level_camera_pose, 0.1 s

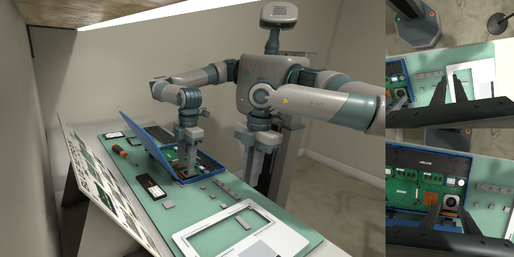R -2 413 719, 0 100 0, 56 0 -83, 56. L 190 358 568, 0 100 0, 55 0 -83, 20. Base. Camera 462, 2 34 94, 100 -6 0
R499603430500600500556500417056 L548590392500600500555500417020 B500500500

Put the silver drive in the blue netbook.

R494597440500600500555500417056
